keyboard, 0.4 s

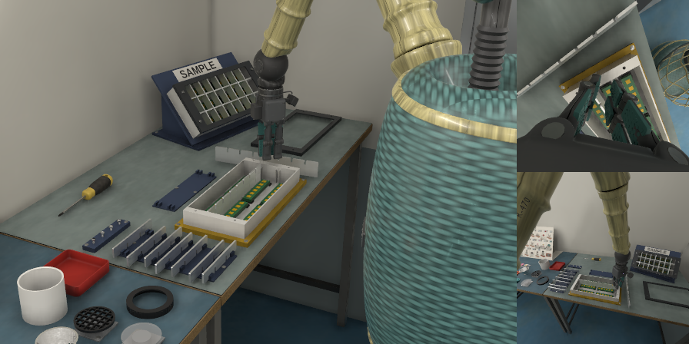R 43 700 1648, 2 100 -4, 34 -4 -94, 20. Base. Camera 790, 1 42 91, 100 -2 0

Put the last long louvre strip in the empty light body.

> a7 f2 w57 i1 e28
